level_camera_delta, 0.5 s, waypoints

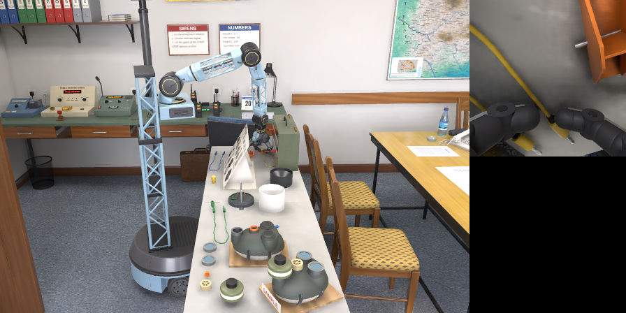R 176 1016 2684, 7 95 31, -87 -10 49, 14, tips 0 -20 158, 30 125 157, 0 17 160, -30 124 157. Camera 1024, -1 36 93, 100 2 0

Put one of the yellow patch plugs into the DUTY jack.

R501501501500500500486t500508500i500500500m500491500r500500500
